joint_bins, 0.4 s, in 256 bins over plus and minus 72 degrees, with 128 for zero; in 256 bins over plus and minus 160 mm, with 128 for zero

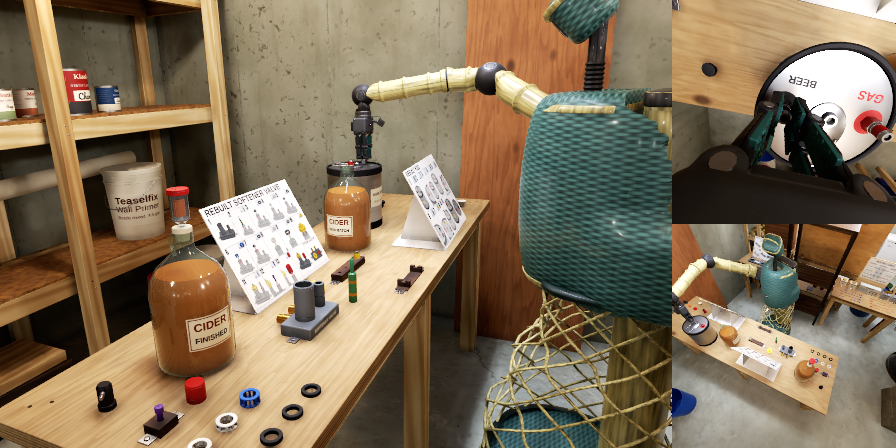R joints 118 26 53 63 -57 -82 -164, 947 -239 276, 0 0 -100, -19 98 0, 13. Torso joints 562. Base. Camera -308 1374 564, 64 -72 -27, -76 -65 -4

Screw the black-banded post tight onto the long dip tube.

132 124 117 127 138 131 202 20 128 128 128 128
